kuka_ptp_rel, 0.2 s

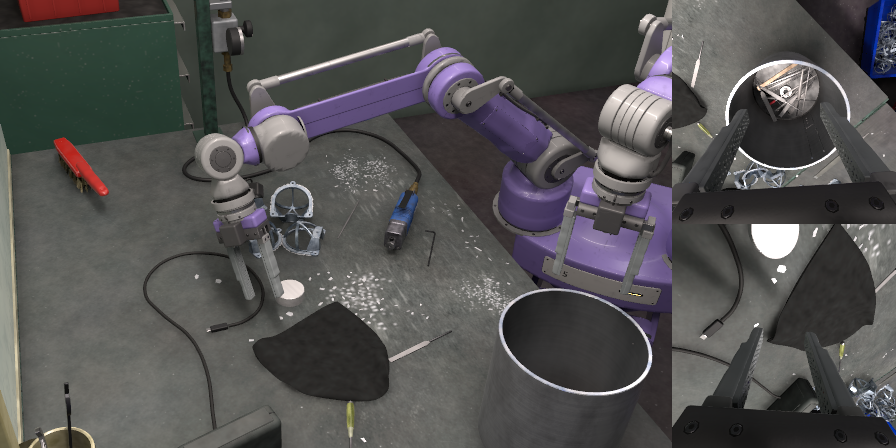R joints 41 43 90 30 91 -47, 493 -509 90, 15 39 -91, -10 92 38, 46. L joints -24 15 67 -4 80 24, 445 -17 278, 0 0 -100, 0 100 0, 80. Torso joints 179. Camera 1329 -15 940, -74 -32 -59, -42 91 3

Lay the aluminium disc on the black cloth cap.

R: PTP_REL {A1 -0.80, A2 -3.90, A3 1.11, A4 -5.00, A5 -2.17, A6 -9.87}
R: GRIP(52.4)
L: PTP_REL {A1 -0.07, A2 0.08, A3 -0.02, A4 -0.04, A5 0.03, A6 0.07}
